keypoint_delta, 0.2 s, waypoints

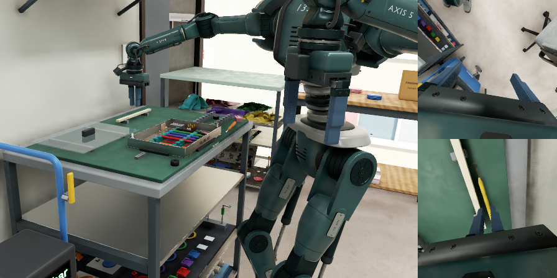R -282 345 1538, 0 100 0, -92 0 40, 15. L 169 162 608, 0 100 0, 34 0 -94, 110. Base. Camera 1251, 1 30 95, 100 -4 0

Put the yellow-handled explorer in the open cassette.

R501515503499500499498500497 L500500500 B500500500
